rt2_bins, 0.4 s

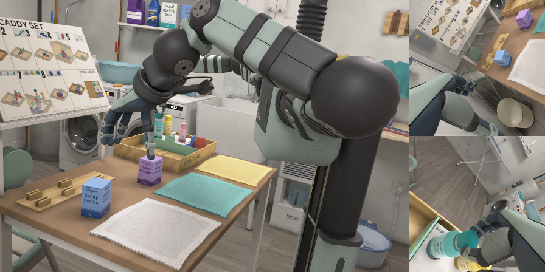R 451 -663 153, -6 -8 -99, 77 -64 1, 24, tips 13 20 104, 20 57 105, 5 56 105, -9 36 46. L 408 275 285, 0 0 -100, -76 64 0, 81, tips 13 10 103, 18 -89 104, 3 -89 105, -11 -90 102. Base. Camera 309 889 480, -4 -97 -25, -99 1 12

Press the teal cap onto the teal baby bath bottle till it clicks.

0 128 128 122 128 128 128 228 127 128 128 128 128 128 128 128 128 128 128 128 128 128 128 128 128 128 0 128 128 128 128 128 128 128 128 128 128 128 128 128 128 128
